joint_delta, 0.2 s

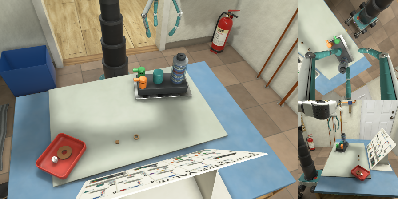R joints 81 10 -82 98 -98 98 154, 389 117 1050, 0 0 -100, -40 92 0, 79, tips 0 -46 200, 40 23 200, -40 23 200. Torso joints 463. Base. Camera 1054 -147 1484, -61 23 -76, 30 95 5

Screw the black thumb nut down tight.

done
